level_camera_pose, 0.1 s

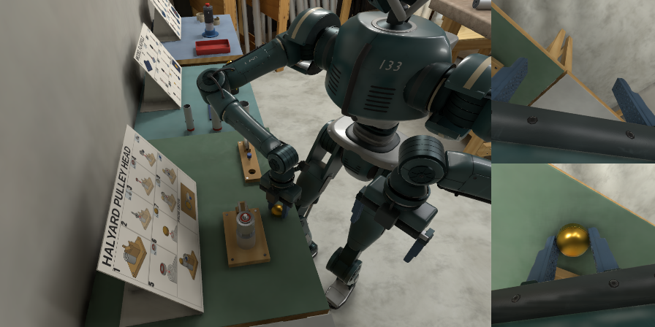R 84 730 561, 0 100 1, 75 1 -66, 39. L 264 532 341, 0 100 1, 66 1 -76, 110. Base. Camera 746, -1 69 72, 100 2 0
R521682390500600501575501434039 L566633335500600501566501424110 B500500500

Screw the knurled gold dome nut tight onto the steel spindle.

R521682390499600501575501434029
